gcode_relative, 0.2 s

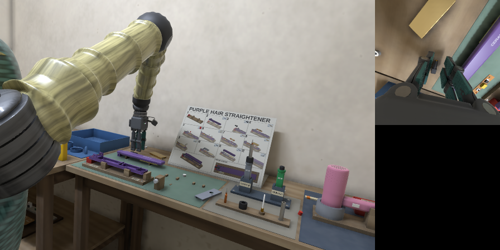R 818 173 44, 0 -1 -100, -96 -27 0, 27. Base. Camera -101 -634 368, 85 50 -16, 52 -85 10

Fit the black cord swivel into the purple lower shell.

G91 G1 X-1.1 Y8.7 Z-7.9 A0.0 B0.0 C1.3 S26.7
